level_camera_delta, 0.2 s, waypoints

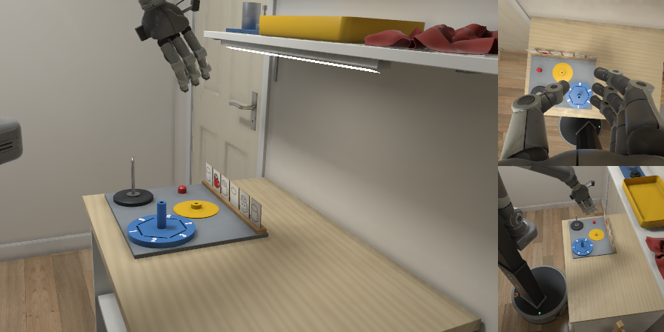R -141 122 1123, 41 88 22, 47 0 -88, 41, tips 0 -33 176, 30 31 178, 0 31 178, -30 30 178. Base. Camera 541, 2 29 96, 100 -5 0

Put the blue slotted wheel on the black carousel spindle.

R500519500500500500499t500500500i500500500m500500500r500500500 B500500500
